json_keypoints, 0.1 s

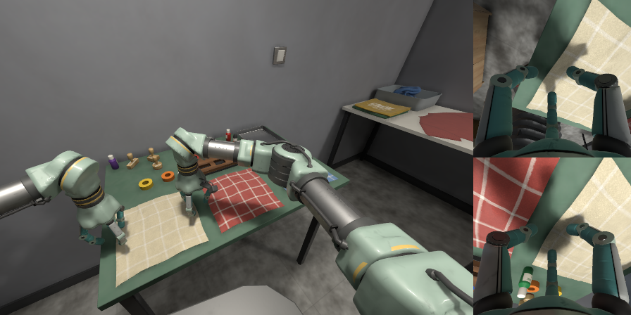R 561 -31 39, 0 0 -100, -17 99 0, 54, tips 0 -35 147, 30 17 147, -30 17 147. L 520 211 38, 0 0 -100, 94 -34 0, 53, tips 0 35 147, 29 -17 147, -29 -17 147. Base. Head -19 35. Camera 110 -27 533, 78 -27 -57, -32 -95 0
{"right": {"points": [561.5, -30.7, 159.2, 567.7, -67.2, 39.3, 555.2, 5.3, 39.2], "thumb": [0.0, -35.0, 146.9], "index": [30.0, 17.3, 146.7], "middle": [-30.1, 17.3, 146.8]}, "left": {"points": [520.7, 210.7, 158.3, 554.3, 198.4, 38.1, 486.1, 223.5, 38.5], "thumb": [0.0, 34.9, 146.8], "index": [29.5, -17.1, 146.7], "middle": [-29.5, -17.1, 146.7]}, "base": [0.0, 0.0, 0.000], "head": [-0.327, 0.604]}

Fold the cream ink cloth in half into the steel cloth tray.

{"right": {"points": [561.4, -30.5, 143.9, 567.6, -67.3, 24.0, 555.0, 5.7, 23.8], "thumb": [0.0, -34.6, 147.2], "index": [29.9, 17.7, 146.8], "middle": [-29.9, 17.7, 146.8]}, "left": {"points": [520.4, 210.9, 143.7, 554.4, 198.4, 23.6, 485.6, 223.7, 23.9], "thumb": [0.0, 35.1, 146.9], "index": [29.9, -17.2, 146.8], "middle": [-29.9, -17.2, 146.8]}}
